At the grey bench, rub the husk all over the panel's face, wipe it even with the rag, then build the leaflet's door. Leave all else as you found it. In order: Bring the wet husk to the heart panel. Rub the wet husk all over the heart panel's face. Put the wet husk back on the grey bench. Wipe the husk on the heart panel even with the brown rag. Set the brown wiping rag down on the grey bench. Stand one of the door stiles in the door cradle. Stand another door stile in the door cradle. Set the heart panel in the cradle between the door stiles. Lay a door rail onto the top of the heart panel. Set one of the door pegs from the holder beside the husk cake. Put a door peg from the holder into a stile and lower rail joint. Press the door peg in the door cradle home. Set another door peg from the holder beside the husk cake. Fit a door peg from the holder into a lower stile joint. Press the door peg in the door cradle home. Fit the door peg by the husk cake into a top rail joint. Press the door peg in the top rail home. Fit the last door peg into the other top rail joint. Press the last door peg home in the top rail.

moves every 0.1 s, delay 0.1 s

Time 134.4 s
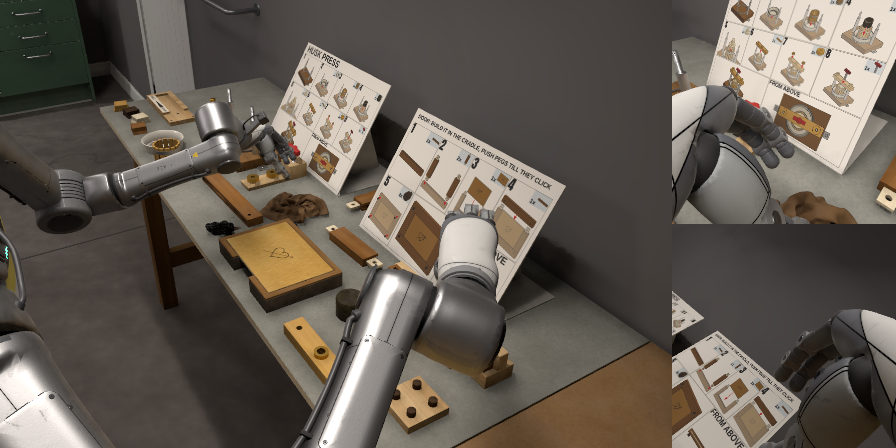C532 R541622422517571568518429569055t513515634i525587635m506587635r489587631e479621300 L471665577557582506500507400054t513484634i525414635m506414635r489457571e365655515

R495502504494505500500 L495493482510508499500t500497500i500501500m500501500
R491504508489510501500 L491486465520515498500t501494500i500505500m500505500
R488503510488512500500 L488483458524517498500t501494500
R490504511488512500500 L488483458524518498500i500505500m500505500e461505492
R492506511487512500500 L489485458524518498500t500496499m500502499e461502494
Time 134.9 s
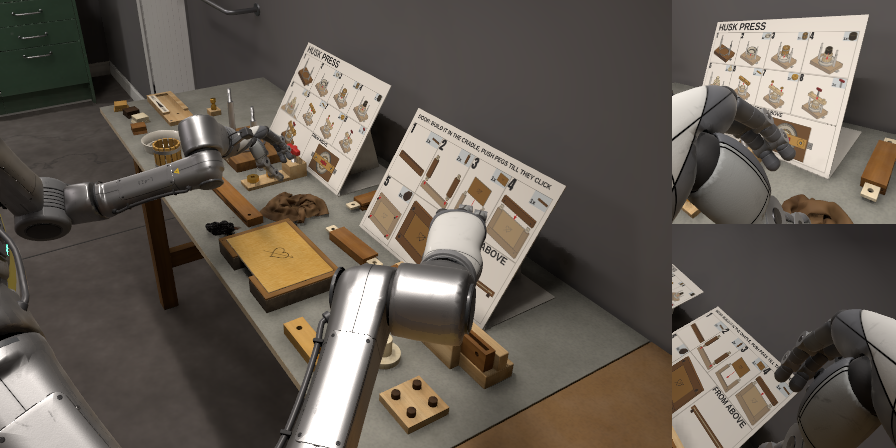C532 R538625424525580554528440575055t513515634i525586635m506587635r489587631e479629307 L468659563560578517481534408044t514479634i525418635m506418635r489457571e350659511

R492506511487513501500 L490486459523518498500t501486497i499507499m500507498r500500498
R492505511488513500500 L490485458523519497500t500499500i500501500m500501500r499500500
R491505511487512500500 L489484458523519497500t500494499i500504499m500504500r500500499
R491505510487512500500 L488484458524518498500t499507501i501498500m500498501r500500501
R492505510487512501500 L488484459524518498500e472496493
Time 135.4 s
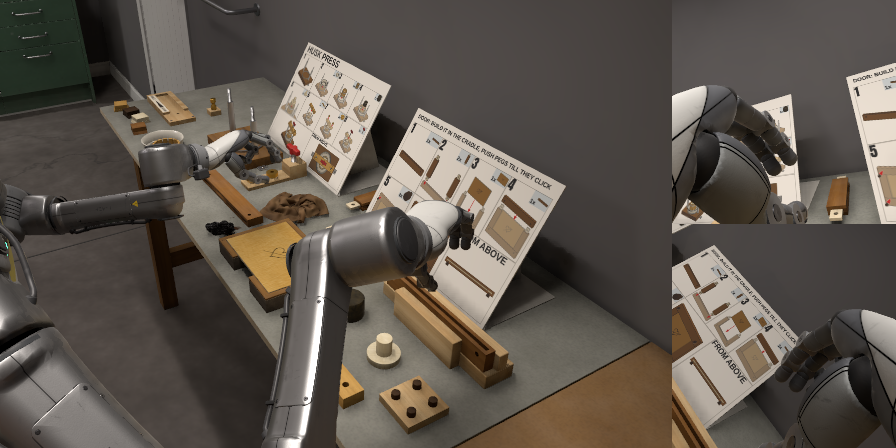C532 R535628429533589530544457579055t513515634i525586635m506587635r489587631e482634319 L464652544568568527459566437033t515472633i525423635m506423635r489457571e335659508

R492506511487512501500 L489485459523519498500e474495494
R492505511488512500500 L490486462521518498500e479497492
R495503506492507500500 L493492476513512498500e488500493
L497497490505505499500
R499499499499500500500
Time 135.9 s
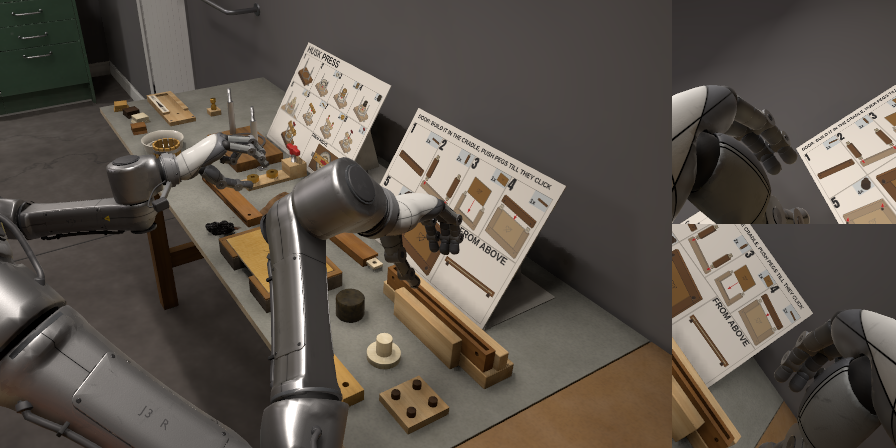C532 R532632433536593504560473575055t513515634i525586635m506587635r489587631e489634335 L459644525578555530449584480039t514477634i526422635m506421635r489457571e322657504

hold
hold
L499499500
hold
L499498499
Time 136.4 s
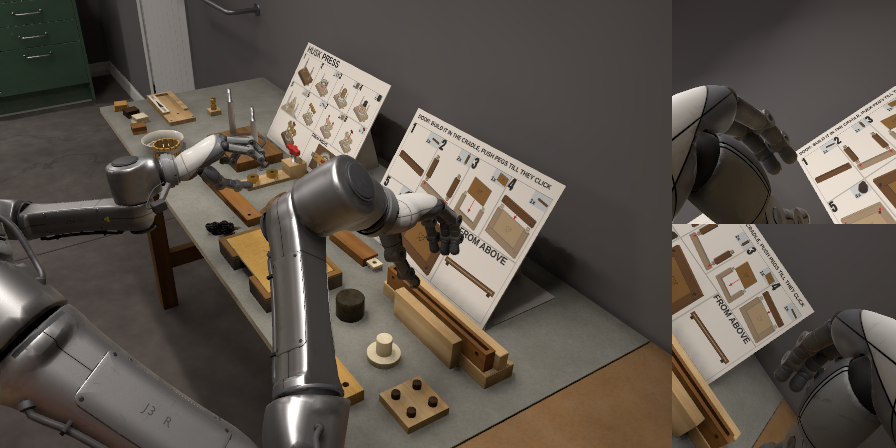C532 R532631433536593504560474575055t513515634i525586635m506587635r489587631e489634335 L459644525578555530449584481039t514477634i526422635m506421635r489457571e322657504

R500500498 L499498499
hold
hold
hold
B501502500
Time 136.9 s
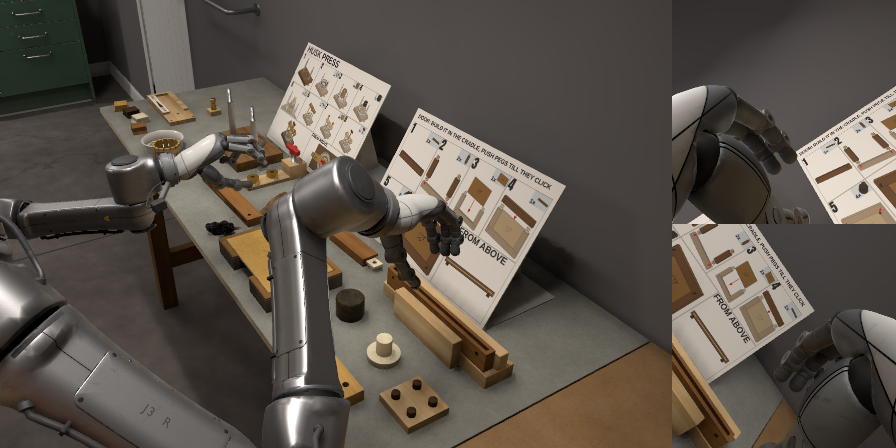C532 R532632432536593504560474576055t513515634i525586635m506587635r489587631e489634335 L459644525578555530449584481039t514477634i526422635m506421635r489457571e322657504

B503509500
B505520501
B508530502
B510539502
B512547502
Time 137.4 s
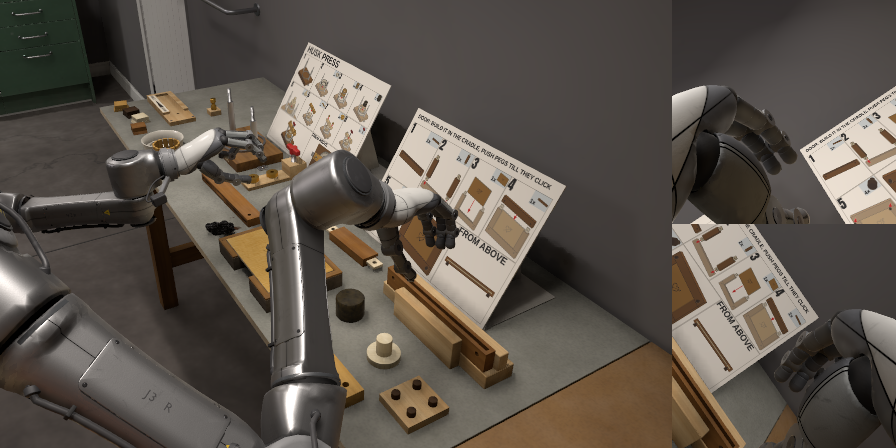C532 R530632442536593505560474576055t513515634i525586635m506587635r489587631e486634348 L457643535578555530449584481039t514477634i526422635m506421635r489457571e319657516

B514554502
B516560503
B517563503
B518565503
B518565503
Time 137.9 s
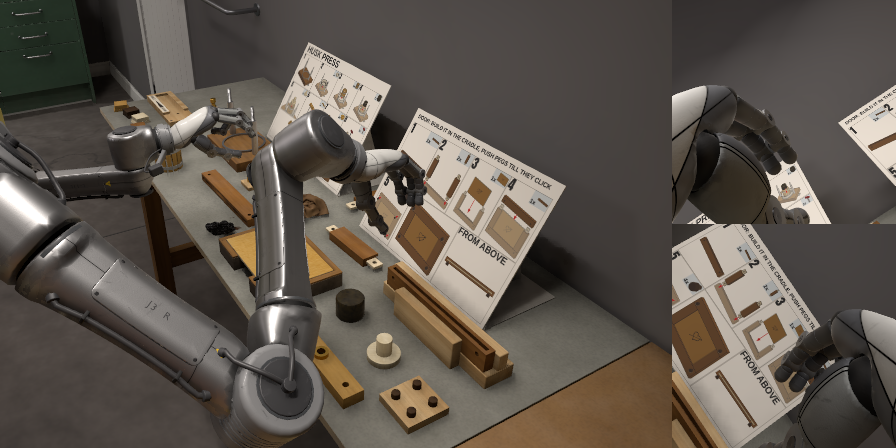C532 R521632475536593505559474576055t513515634i525586635m506587635r489587631e478634381 L447644567578555531449584480039t514477634i526422635m506421635r489457571e310657548

B517564503
B515560503
L499498498 B514555503
B513549502
B511541502
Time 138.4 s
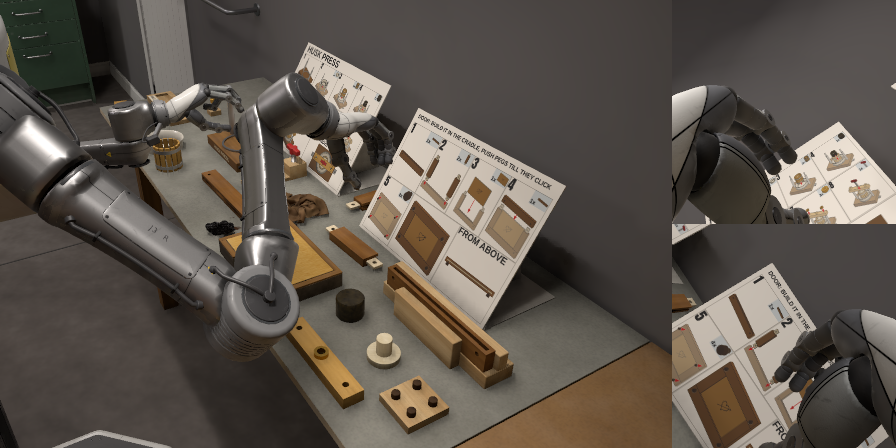C532 R512631510536593505558474577055t513515634i525586635m506587635r489587631e470634414 L437644601578555531449584479039t514477634i526422635m506421635r489457571e300657579

B509531502
B506521501
B503511500
hold
hold
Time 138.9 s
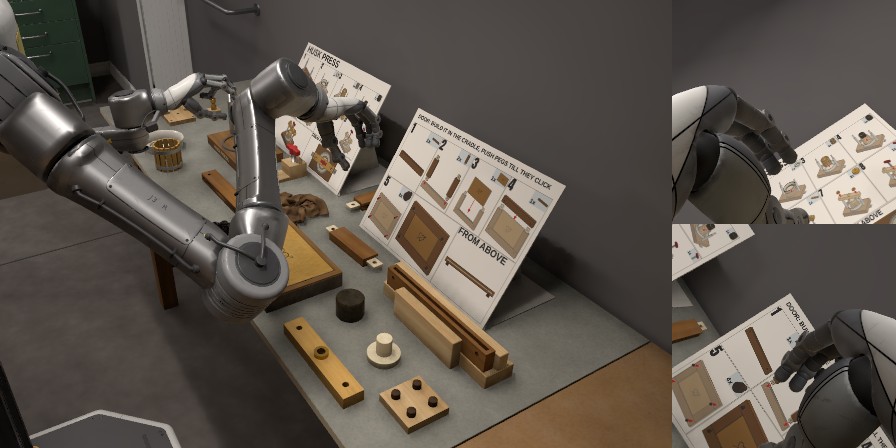C532 R509632523536593505558474577055t513515634i525586635m506587635r489587631e468634424 L433644614578555532449584479039t514477634i526422635m506421635r489457571e297657589

hold
hold
hold
hold
hold
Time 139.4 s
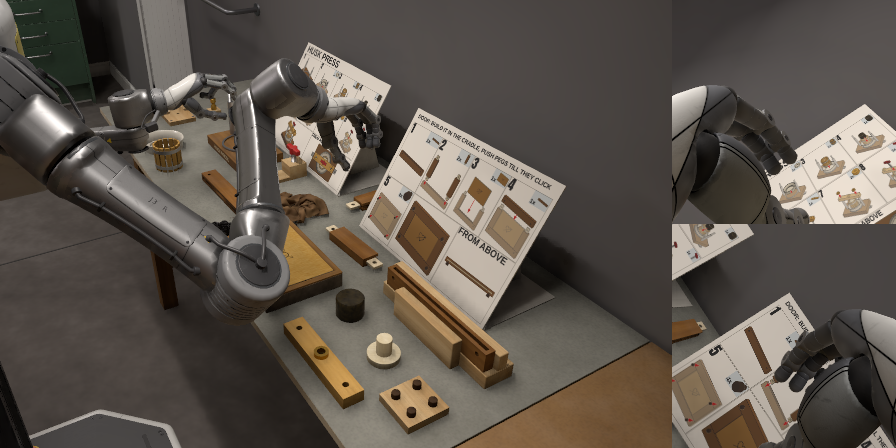C532 R509632523536593505558474577055t513515634i525586635m506587635r489587631e468634424 L433644613577555532449584479039t514477634i526422635m506421635r489457571e297657589

hold
hold
hold
Rt500499500i500502500
Rt499493501i501509501m500505500r499492498
Rt497484501i501518501m500514501r499471485
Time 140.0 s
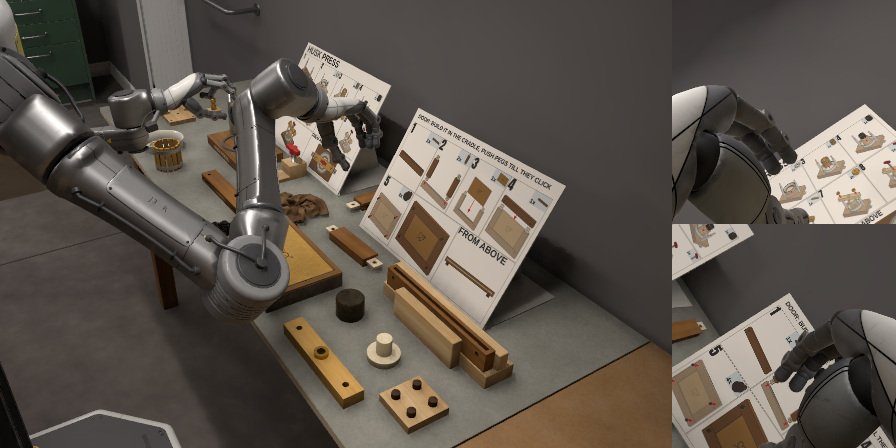C532 R509632523536593505558474577056t513515634i525588635m506587635r489587631e468634424 L433644613577555532449584479039t514477634i526422635m506421635r489457571e297657588

Rt497479499i501518500m500521500r500460464
Rt497483498i500515498m500520499r501469450
Ri500508499r502486462
Ri500504499
Ri500501500m500501500r501499493
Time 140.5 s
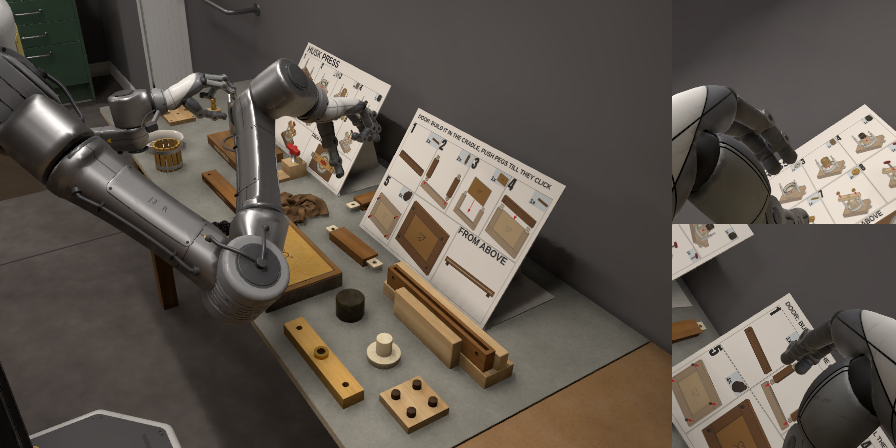C532 R509632523536593505558474577103t509490633i526612635m507612635r489543577e468634424 L433644613577555532449584479039t514477634i526422635m506421635r489457571e297657588

Rt500501500i500499500m500499500r500501495
R499511504497503500500t501506501i500494501m500495501
R500530510492507500500t501509501i500491501m500492501
R501543515489510500500t502511500i500490500m500490500
R501546517489511500500t502511500i500490500m500489500
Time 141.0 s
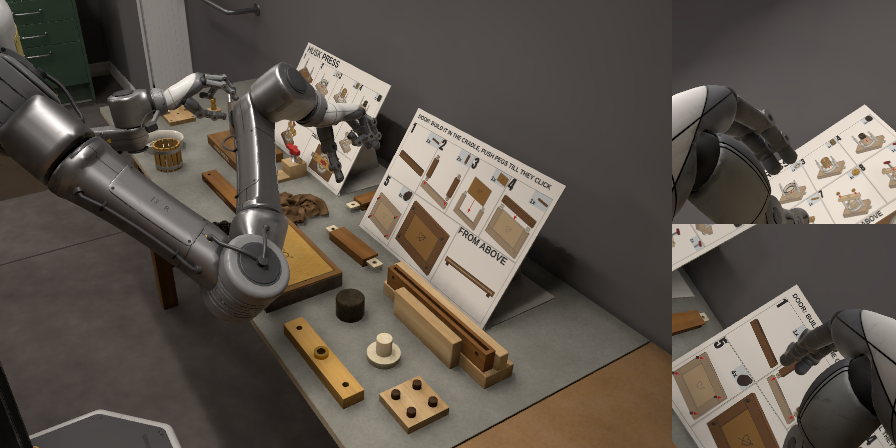C532 R509640525535594495563480575091t510498634i526604636m506606636r489544571e467637431 L433644613577555532449584479039t514477634i526422635m506421635r489457571e297657589

R501545516489511500500t502510500i500490500m500489500
R500545515488511500500t502509500i500490500m500489500
R500546515488511500500t501505500i500491500m500490500e494507535
R501546515489511499500t501504500i500497500m500495500
R501544512491509499500t501504500i500497500m500497500
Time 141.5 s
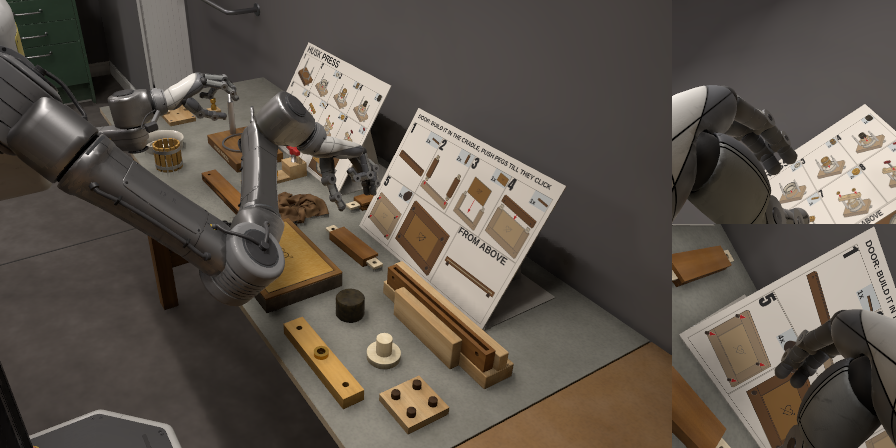C532 R510666533531590468578495562061t512511634i526588636m506589636r489544571e463642450 L433644613577555532449584479039t514477634i526422635m506421635r489457571e297657588

R500540509494506500500t500510500i500496500m500496499r500500499
R500528504497503500500t500500501i500498500m500499500r499500500
R500512500t500503500i500498500m500498500r499500500
Rt500497500i500501500m500501500r500500501
hold
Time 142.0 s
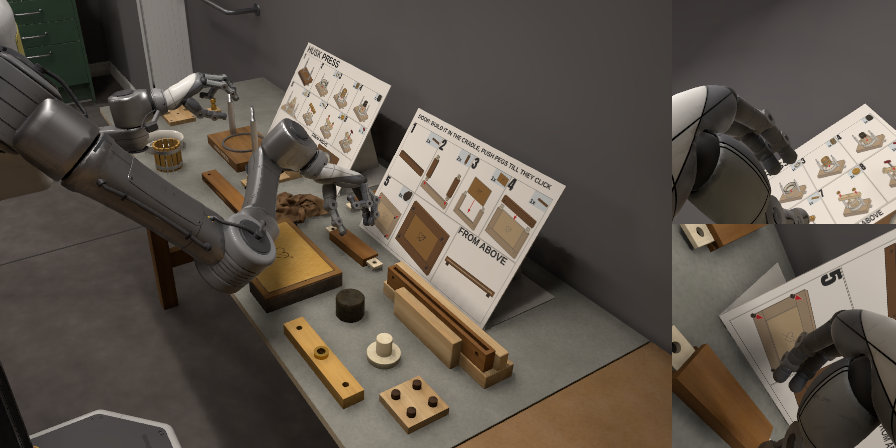C532 R510680536528586458583500556052t513517634i526585636m506586635r489544571e459645456 L433644613577555532449584479039t514477634i526422635m506421635r489457571e297657588

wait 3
R500499499
hold
hold
R500500498
R502508496
R503517493
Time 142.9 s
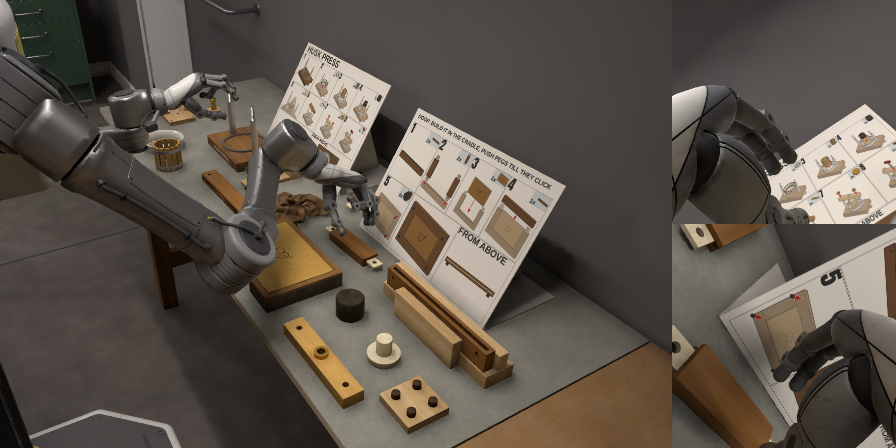C532 R510681536528587459583500556055t513515634i526586636m506587635r489544572e459645456 L433644613577555532449584479039t514477634i526422635m506421635r489457571e297657588

R503520493
R502518495e498502497
R500517497e499501499
R499515498
R499509498
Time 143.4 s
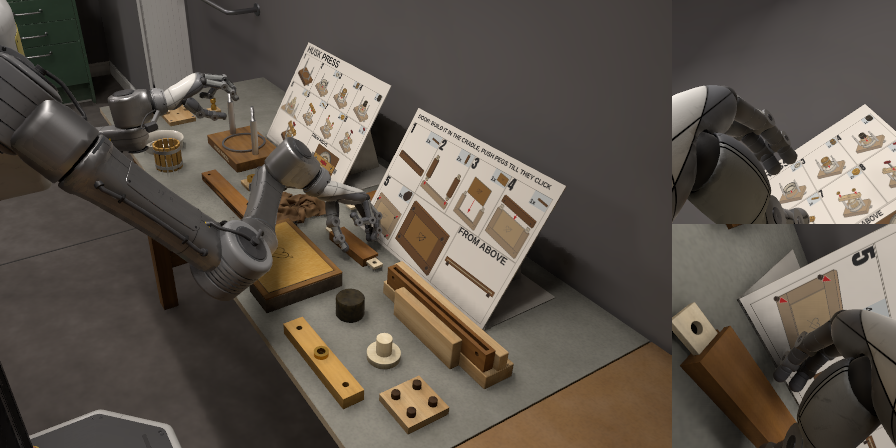C532 R512691534528587458583500556055t513515634i526586636m506587635r489544572e457647454 L433644613577555532449584479039t514477634i526422635m506421635r489457571e297657588

hold
hold
Rt501504500i500496500m500497500
Rt501505500i500495500m500495500
Rt501505500i500495500
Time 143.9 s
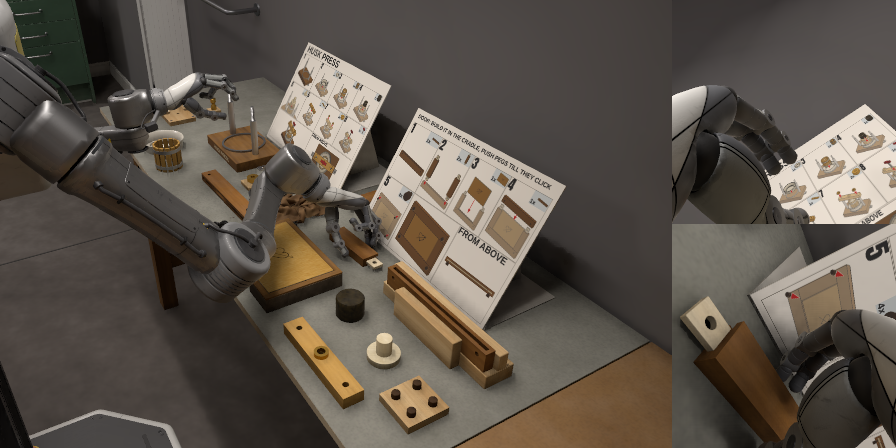C532 R511693534528587459583500556050t513518634i525584636m506584635r489544572e457647454 L433644613577555532449584479039t514477634i526422635m506421635r489457571e297657588

Rt501504500i500494500m500495500
Rt501504500i501494500m500495500
Rt501504500i501494500m500495500
Rt501504500i500493499m500495500
Rt500501500i500493499m500495500
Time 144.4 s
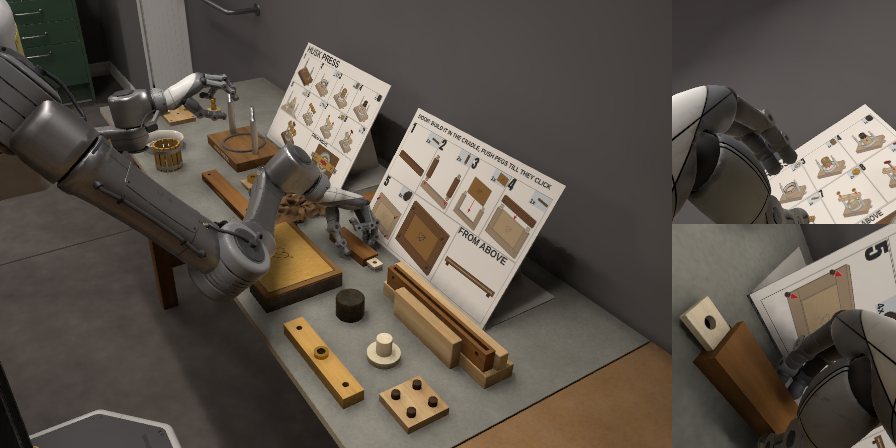C532 R511692534528587459583500556039t514523634i526578636m506577635r489544572e457647454 L433644613577555532449584479039t514477634i526422635m506421635r489457571e297657588

Rt500499500i500494500m501500500
Rt501509498i500497499m500497498r500500499
Rt503526493i499491497m500490496r500500497
Rt504539487i498483495m499483494
Rt504540485i498481494m499481493r500500497
Rt504539485i498481494m499480493r500500497
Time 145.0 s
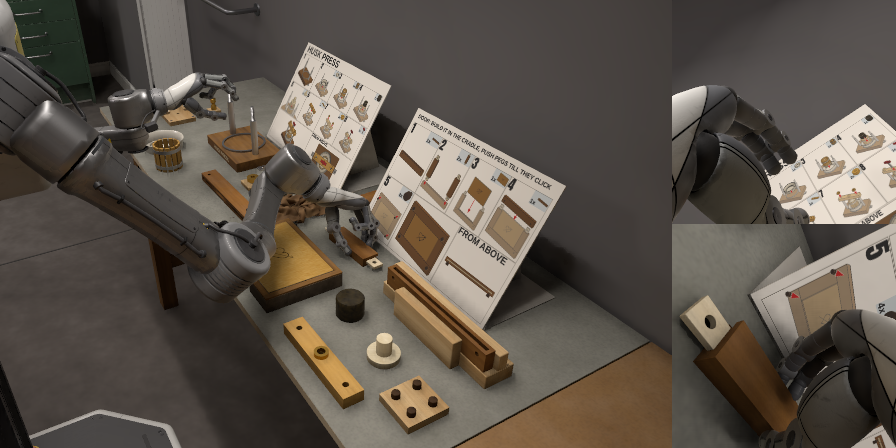C532 R511693533528587459583500556033t514525634i525574635m507576635r489544569e457647454 L433644613577555532449584479039t514477634i526422635m506421635r489457571e297657588

Rt504539485i498481494r500500497
Rt504539485r500500497
Rt504539485r500501497
Rt504539485r500501497
Rt504539485r500501497
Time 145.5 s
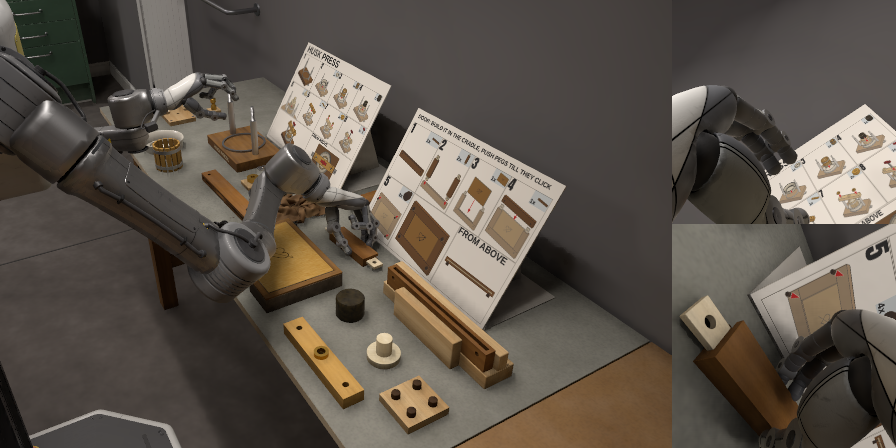C532 R511693533528587459583500556033t514525634i526574635m507575635r489544564e457647454 L433644613577555532449584479039t514477634i526422635m506421635r489457571e297657588

R500493499t504539485r500501497
R500480499t504539485
R501469497502502499500t503532489i498485496m499484494r500501498
R502466493505504499500t502530490i498486496m499485494r500502499
R503468488511509498500t503534488i498484495m499483493
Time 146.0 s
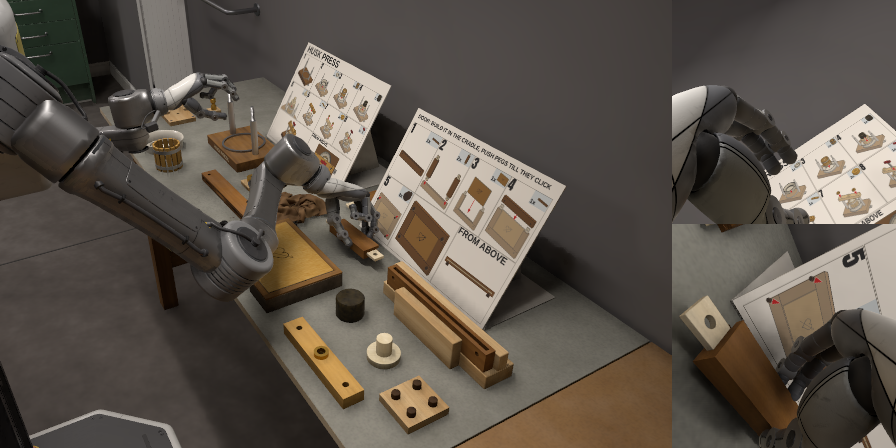C532 R512684533528587460584498555033t514525634i526574635m507576635r489546560e459646452 L433644613577555532449584479039t514477634i526422635m506421635r489457571e297657588

R505472482518514496500t503538486i498482495m500481493
R508475476522517494500t504539485i498481494m500480492
R508476475524518494500t504539485m499480492e490510476
R507478476524518494500t504539485i497481494r500499500
R507480475524518494500t504539485
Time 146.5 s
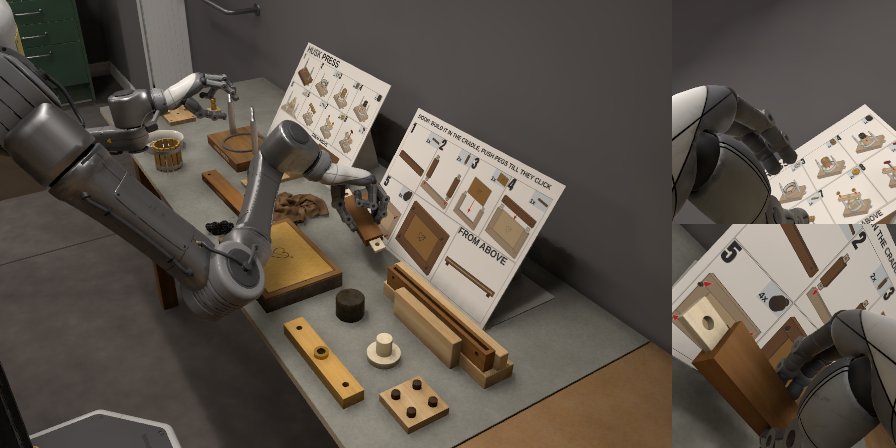C532 R515670524528595487594476525032t514526634i526573635m507575635r489547560e454651440 L433644613578555532449584479039t514477634i526422635m506421635r489457571e297657588

R507482476523518494500t504539485
R507482476523518494500t504539485
R507484476523519494500t504539485
R506486477524519494500t504539485e480512493
R506488477524518494500t504539485
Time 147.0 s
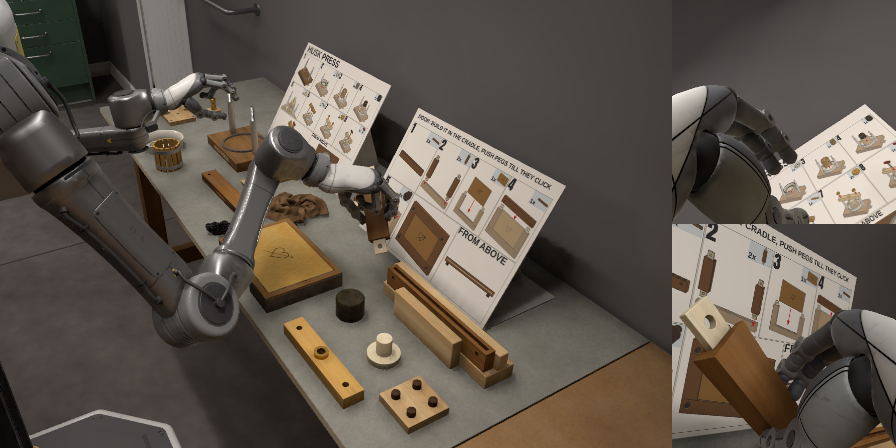C532 R520660512538591518591466479032t514526634i525574635m507575635r489546560e443658434 L433644613577555532449584479039t514477634i526422635m506421635r489457571e297657588

R506489477523518494500t503539485
R506490477523518494500t503539485
R506492478523518494500t503539485
R505493478524518494500t503539485
R505494478524518494500t503539485e481510508
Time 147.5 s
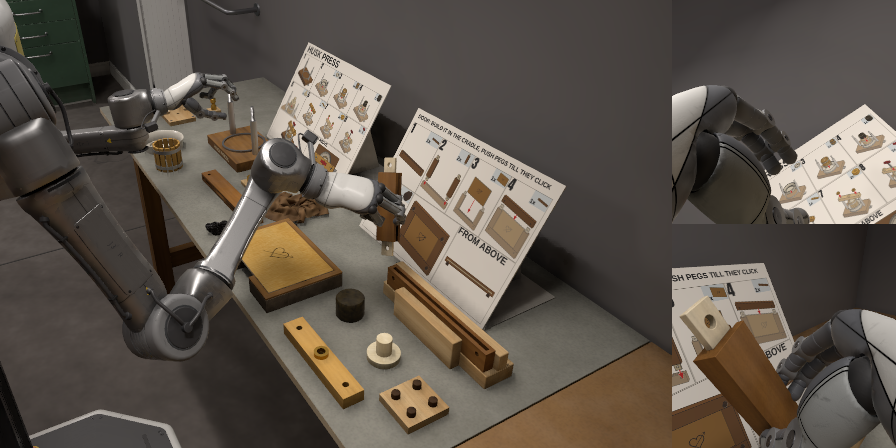C532 R525654501557572540574476437032t514526634i525574635m507575635r489546560e430665434 L433644613577555532449584479039t514477634i526422635m506421635r489457571e297657588

R505497479523518494500t503539485e483508509
R506500481522517495500t503539485
R504506485517513496500t503539485
R502515492508507498500t503539485
R500516497502503499500t502536487i498483495m499482493
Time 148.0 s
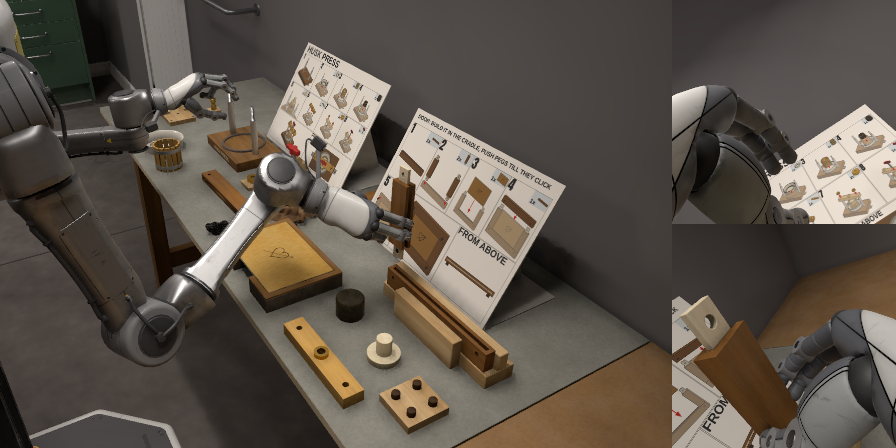C532 R528654492574551545552500415032t514526634i525574635m507575635r489546560e421669438 L433644613577555532449584479039t514477634i526422635m506421635r489457571e297657589

R499508499t501528491i499487496m500486495r500501500
Rt501528491
Rt501528492
Rt501528491i498487497
R499500499t501528491
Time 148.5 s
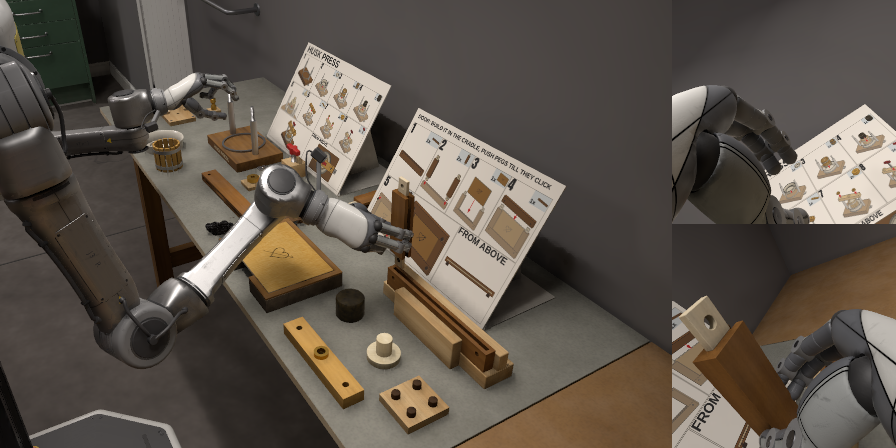C532 R528658492575550544551500414033t514525634i526573635m508575635r489547560e420669438 L433644613577555532449584479039t514477634i526422635m506421635r489457571e297657589

R499503498t501529491
R499505498t501528491
R499505498501501500500t501528491r500499500
R499504498t501530491i498486496m499485495
R499504499t502534488i498484495m499483493
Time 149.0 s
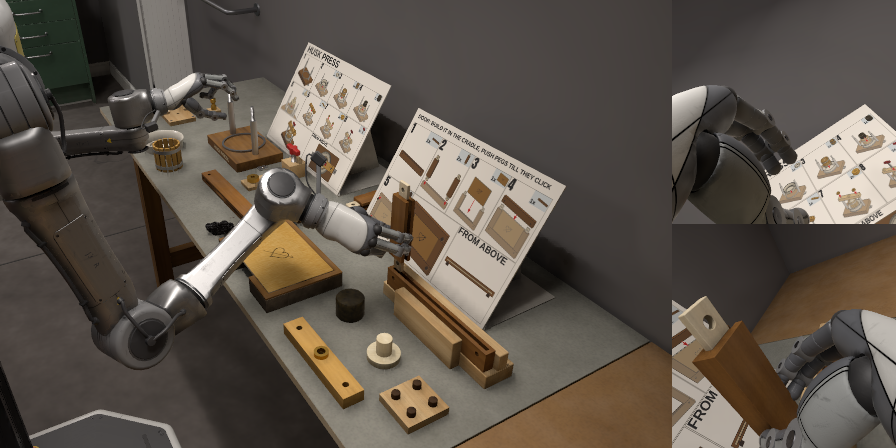C532 R528660492575550544550501413033t514525634i525574635m508576635r489547560e419670438 L433644613577555532449584479039t514477634i526422635m506421635r489457571e297657589

R499505499t502538486i498482494m499481492e501500497
R498505500t503539485i498481494m499480492
R498504500t503539485
R499504500t503539485
R499504500t503539485
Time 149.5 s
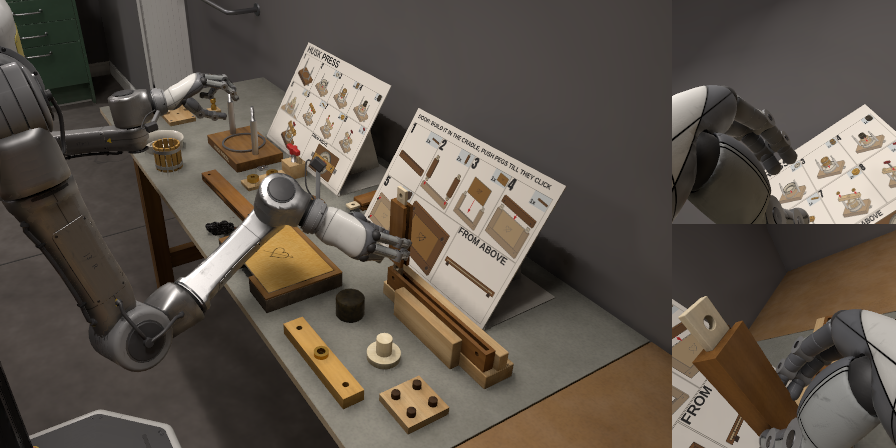C532 R528663492575550544550500413032t514525634i526573635m508575635r489546560e418670437 L433644613577555532449584479039t514477634i526422635m506421635r489457571e297657589

R499504499t503539485
R500505499t503539485
R500505499t503539485m498480492
R499505499t503539484
R499505499t503539484
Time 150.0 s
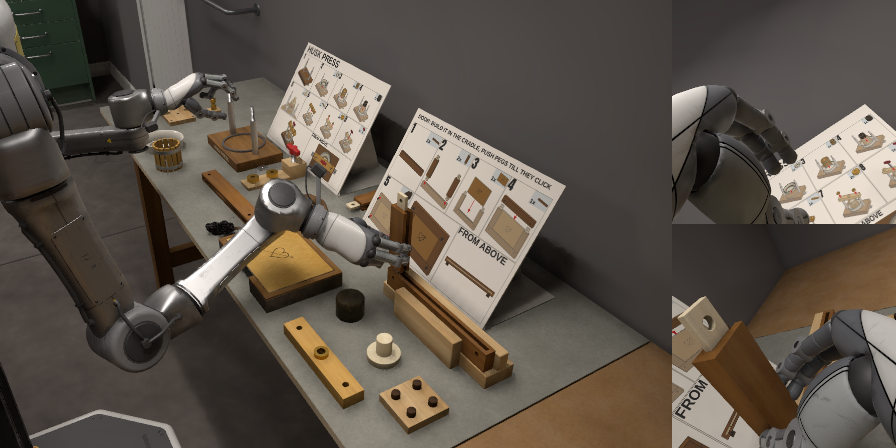C532 R528666492575550544550501413032t514525634i526573635m508575635r489546560e417670437 L433644613577555532449584479039t514477634i526422635m506421635r489457571e297657589

R499504499t503539485
R499504498t503539485
R500504498t503539485
Rt503539485
R500499499500500500500t503539485
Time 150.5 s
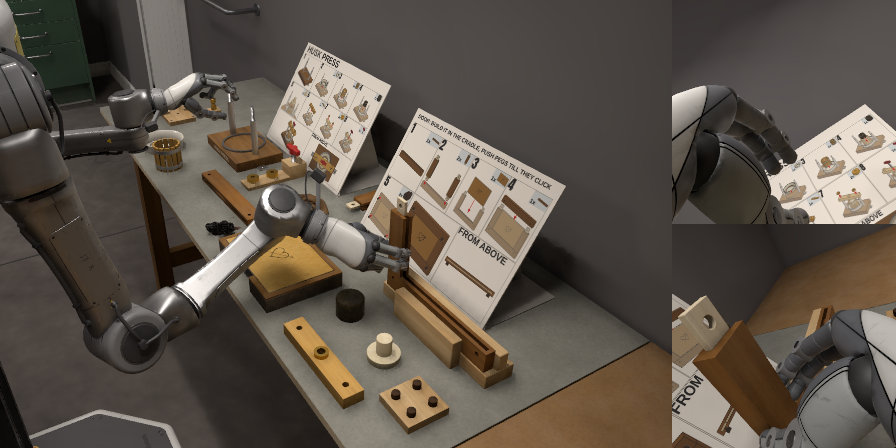C532 R528668492575550544550500413032t514525634i526573635m507575635r489546560e416670436 L433644613577555532449584479039t514477634i526422635m506421635r489457571e297657589

Rt503539485
Rt503539485
Rt503539485
Rt503539485
R499500499t503539485
Rt502538487i498483495m499481493
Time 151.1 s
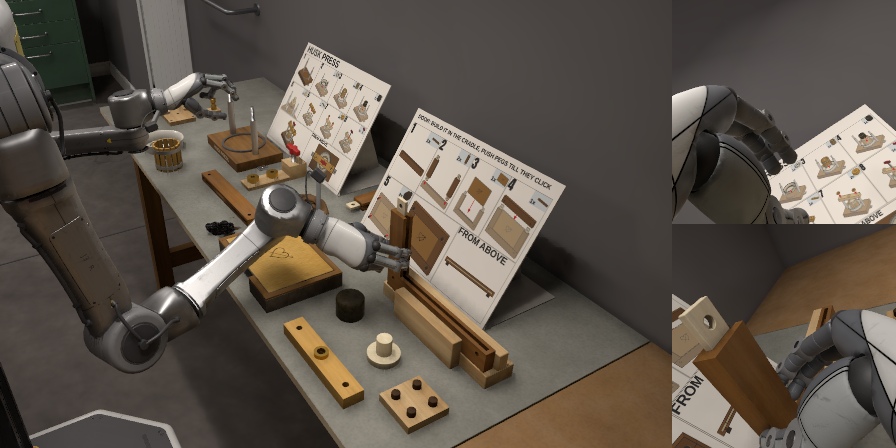C532 R528668492575550544550500413033t514525634i526573635m508575635r489546560e417671437 L433644613577555532449584479039t514477634i526422635m506421635r489457571e297657589

Rt501519495i499492498m499491497
Rt500499500i499500500m500499500
Ri500501500m500501500
hold
Rt500500499i500501500m500501500
Rt500499500i500501500m500501500
Rt499495500i500505500m500505500r500499501
Rt499492500i500510500m499508500r500498505
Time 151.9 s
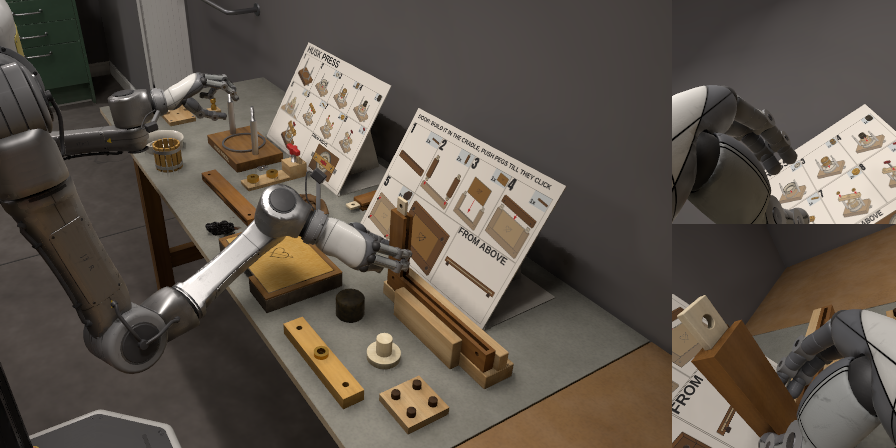C532 R528668492575550544550500413041t514521634i526577635m508579635r489546560e416671437 L433644613577555532449584479039t514477634i526422635m506421635r489457571e297657589

Rt499492500i500510500m499510500r500499506
Rt499496500i500506500m500505500r500499506
Rm500501500r500499506
Rr500499505
R494495496t500501500
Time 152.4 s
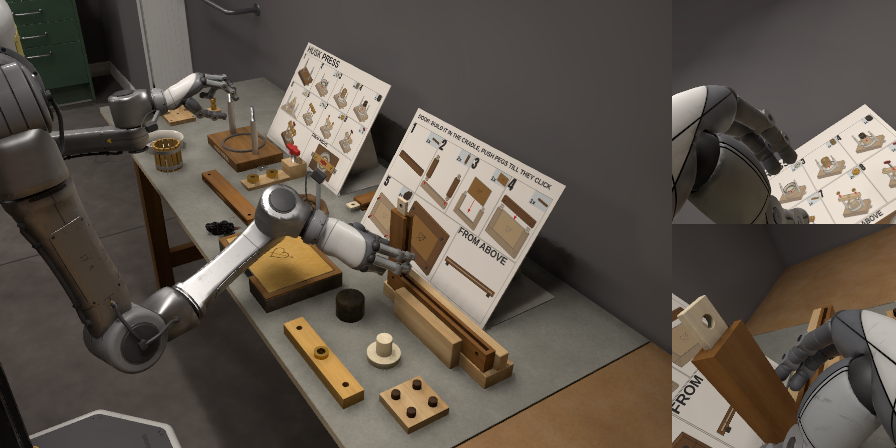C532 R528668492575550544550500413056t513514634i526587635m507587635r489544570e416671437 L433644613577555532449584479039t514477634i526422635m506421635r489457571e297657589

R485490491
R476484486
R471480483e482503487
R476484486e487502489
R489492493
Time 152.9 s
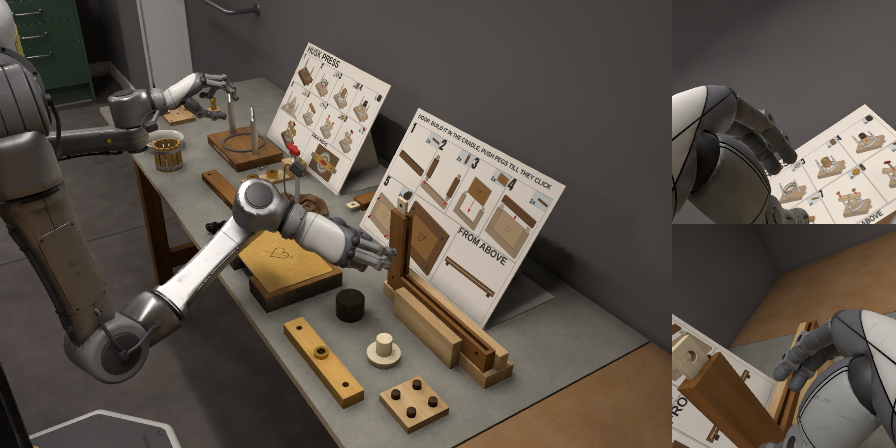C532 R516660486575550544550501414055t513515634i526587635m507587635r489544571e409672431 L433644613578555532449584479039t514477634i526422635m506421635r489457571e297657589

hold
R501500499
hold
hold
hold
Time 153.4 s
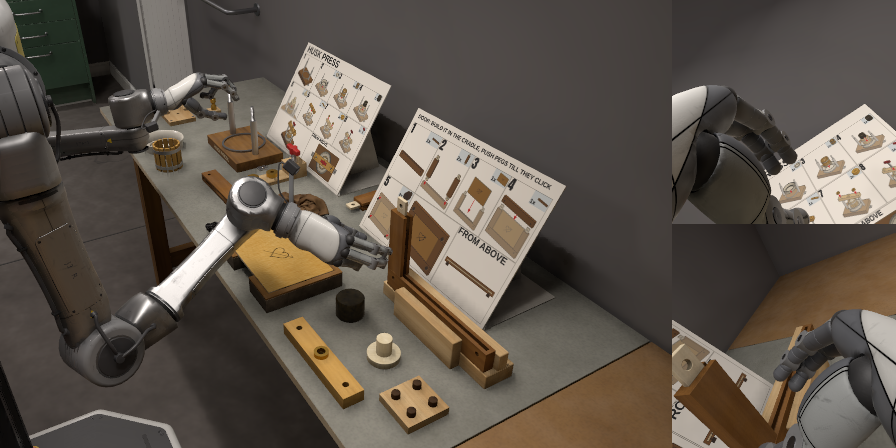C532 R516660485575550544550500413055t513515634i526587635m507587635r489544571e408672431 L433644613577555532449584479039t514477634i526422635m506421635r489457571e297657589

R498499499
hold
hold
R499499500498499501500
R493493505492491504500t500501500i500499500m500499500
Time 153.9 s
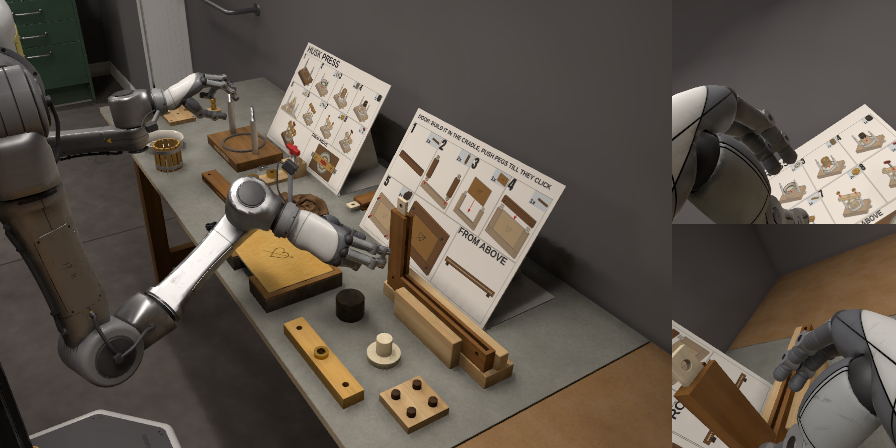C532 R516660485574551544551500414055t513515634i526587635m507587635r489544571e408672431 L433644613577555532449584479039t514477634i526422635m506421635r489457571e297657589

R486487511486482508500t500508499i499496499m500496499r500500499
R484485516483478510500t500501500i500499500m500498500r500500501e525491484
R486487518482477509500t500505500i500497500m500497500r500500501e531489486
R489489520482477508500t500498500i500500501m500500501e533488488
R490490521483476507500t500499500e535486491
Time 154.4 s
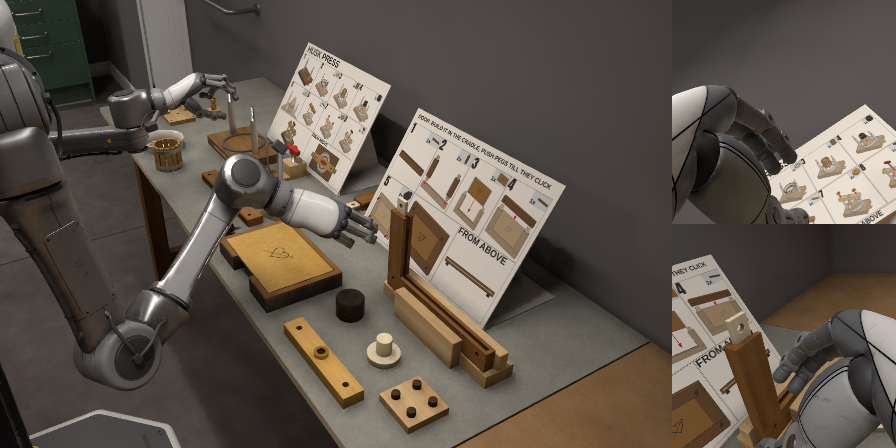C532 R508655494548574548580487441047t514520634i526584635m507583635r489544572e421668424 L433644613577555532449584479039t514477634i526422635m506421635r489457571e297657589

R491490521483475506500m500501500e535484492
R491491522483474505500e536483493
R492492523484474504500e536481495
R492494524484474503500e535480497
R493494524485474501500e534479498
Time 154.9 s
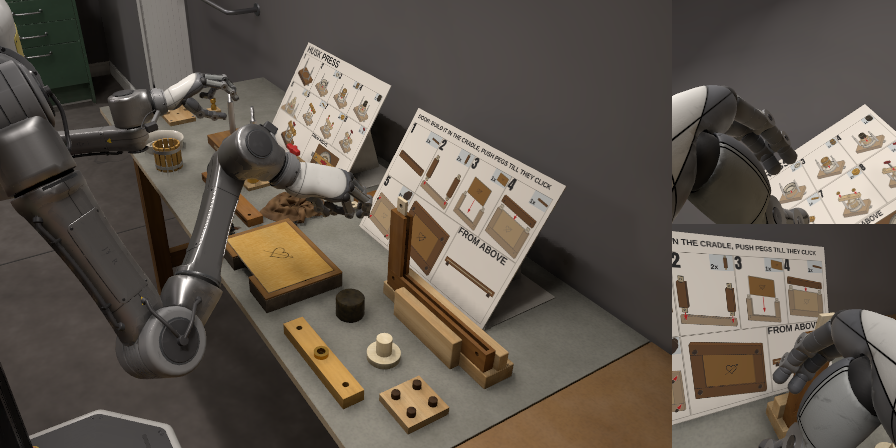C532 R502652507521591537598482489050t513518634i525584636m507584635r489544572e439658421 L433644613577555532449584479039t514477634i526422635m506421635r489457571e297657588

R494495526486473500500e533478500
R495496527487473499500e532478502
R496497527487473498500
R497498528488472498500
R498500529489472497500
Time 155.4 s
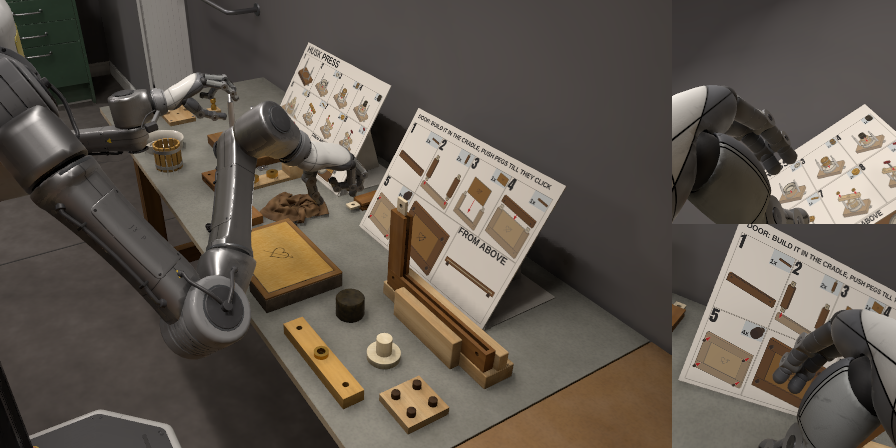C532 R499651521509598518589484542050t513518634i525584636m507584635r489544572e456647423 L433644613577555532449584479039t514477634i526422635m506421635r489457571e297657589

R498501530490472495500
R499501530490472494500
R500502531491472494500
R501504533493472493500
R503505533494472492500
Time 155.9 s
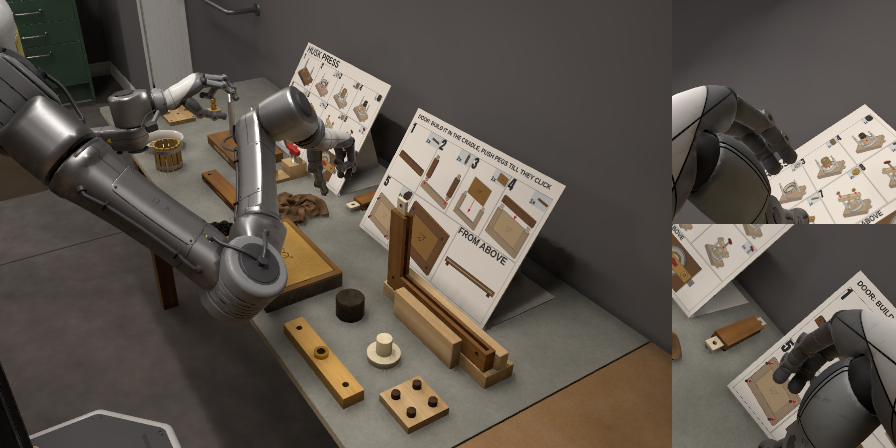C532 R499653535513599505558488581050t513518634i525584636m507584635r489544572e466637428 L433644613577555532449584479039t514477634i526422635m506421635r489457571e297657589

R504506533494472492500
R505507534495472491500
R506508535497472490500
R507510536498472489500
R508511537499472488500
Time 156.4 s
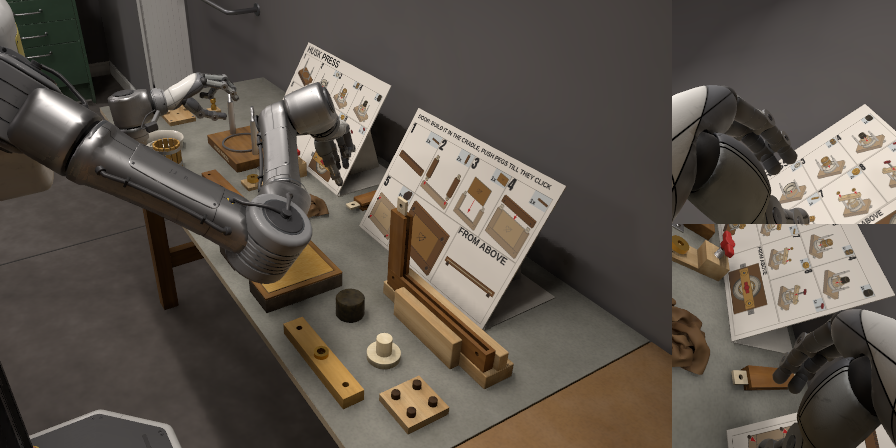C532 R503658556530595506502493600050t513518634i525584636m507584635r489544572e476624442 L433644613577555532449584479039t514477634i526422635m506421635r489457571e297657589

R510512538500473487500
R512514538500473487500
R513516539501473487500
R516518538503476487500
R515521528503484491500
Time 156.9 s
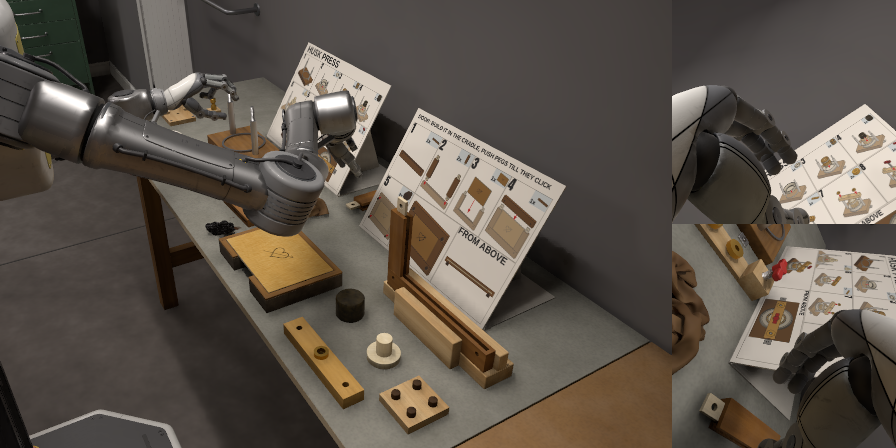C532 R510667578545586524453499588050t513518634i525584636m507584635r489544572e479615460 L433644613577555532449584479039t514477634i526422635m506421635r489457571e297657589

R513523517502493495500
R512524509501498498500
R511523506
R507514503
hold
